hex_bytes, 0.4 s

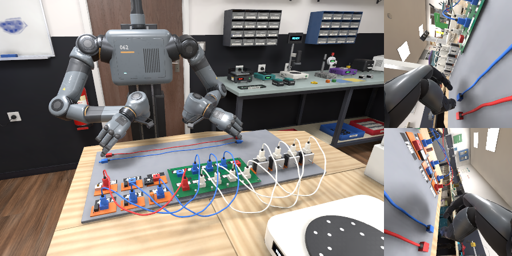R -310 380 667, -62 74 -25, 6 -28 -96, 10, tips 16 28 124, 25 65 125, 6 44 75, -13 40 66. L 184 395 814, 68 71 17, -50 28 82, 11, tips 17 -27 124, 25 -65 125, 6 -44 75, -13 -40 66. Base. Camera 444, 0 41 91, 100 1 0

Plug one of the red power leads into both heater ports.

84275D87D7D27997D7E37800800800800800800800800800800800800800800800800800800E2C800800800800800800800800800800800800800800800
